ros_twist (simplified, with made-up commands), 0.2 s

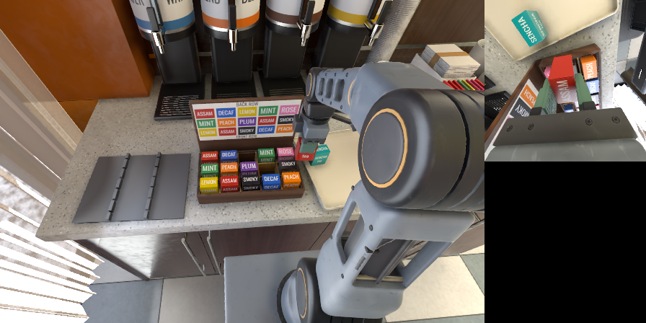R 428 -48 162, 1 -1 -100, -99 11 -1, 32. Base. Head -4 53. Camera 14 161 646, 60 -4 -80, -7 -100 0

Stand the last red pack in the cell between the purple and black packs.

twist: {linear: {x: -0.029, y: 0.258, z: -0.010}, angular: {x: 0.00, y: 0.02, z: 0.34}}
gripper: {position: 0.030}
cmd_vel: {linear: {x: 0.000, y: 0.000}, angular: {z: 0.00}}
head: {pan: 0.00, tilt: 0.00}
